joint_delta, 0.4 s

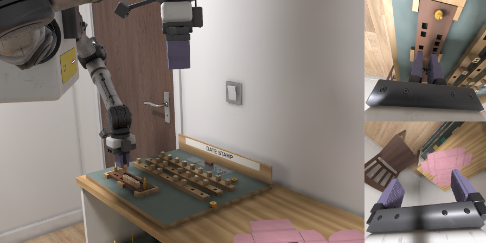R joints 139 75 -120 126 -70 98 -131, 364 -367 1400, 0 0 -100, 0 100 0, 94. L joints 2 75 -68 125 29 -55 9, 174 365 933, 0 0 -100, 83 55 0, 13. Torso joints 661. Base. Camera 332 -1241 1513, 4 96 -26, 100 -5 -4

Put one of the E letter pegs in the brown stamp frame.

L490478495484478499508487 B500500500
